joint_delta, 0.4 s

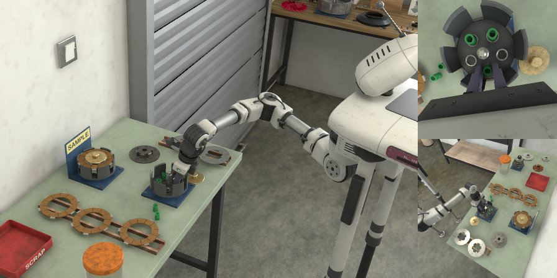R joints 12 99 -86 102 -96 87 73, 685 339 53, 26 8 -96, 31 -95 0, 22. Torso joints 596. Base. Camera -325 1412 1202, 53 -65 -55, -75 -66 6

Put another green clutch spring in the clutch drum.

R496530534482537526482500
